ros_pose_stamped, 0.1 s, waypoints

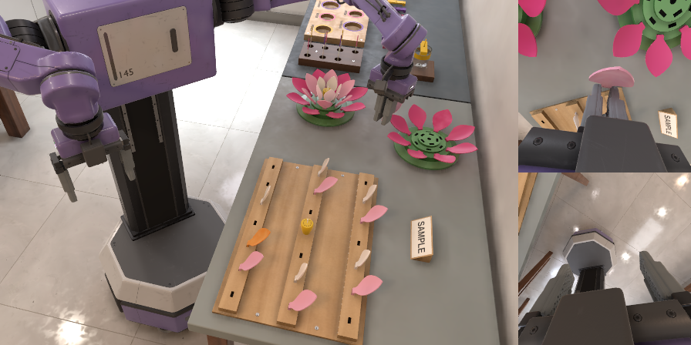R 421 -212 234, 0 0 -100, 0 -100 0, 94. L 440 450 132, 0 -3 -100, 96 28 -1, 11. Base. Camera 1067 -276 840, -61 37 -70, 51 86 1
right_pose: {position: {x: 0.4208, y: -0.2118, z: 0.2336}, orientation: {x: -1.000, y: 0.000, z: 0.000, w: 0.000}}
right_gripper: {position: 0.0940}
left_pose: {position: {x: 0.4396, y: 0.4504, z: 0.1322}, orientation: {x: 0.601, y: 0.799, z: -0.012, w: 0.011}}
left_gripper: {position: 0.0111}
base: {forward: 0.0000, left: 0.0000, turn_left: 0.000}

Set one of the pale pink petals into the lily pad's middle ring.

right_pose: {position: {x: 0.4210, y: -0.2121, z: 0.2336}, orientation: {x: -1.000, y: 0.000, z: 0.000, w: 0.000}}
left_pose: {position: {x: 0.4521, y: 0.5308, z: 0.1300}, orientation: {x: 0.472, y: 0.881, z: -0.002, w: 0.007}}
left_gripper: {position: 0.0070}
base: {forward: 0.0002, left: 0.0000, turn_left: 0.000}
